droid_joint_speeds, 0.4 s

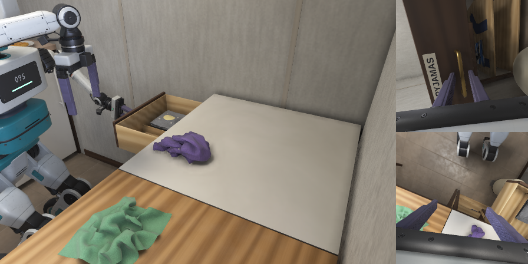R joints 134 17 -110 74 -49 97 -128, 469 -94 1021, 0 0 -100, 0 100 0, 128. L joints -63 60 16 108 -138 -26 -80, 389 419 678, 93 -27 -24, -23 7 -97, 35. Torso joints 201. Base. Camera 1023 -850 1417, -20 84 -51, 97 23 -1

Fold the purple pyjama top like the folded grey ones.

[0.00, 0.00, 0.00, 0.00, 0.00, 0.00, 0.00, 0.00, -0.12, -0.19, 0.14, 0.00, -0.39, -0.10, 0.27, 0.73, 0.000, 0.000, 0.000, 0.000]
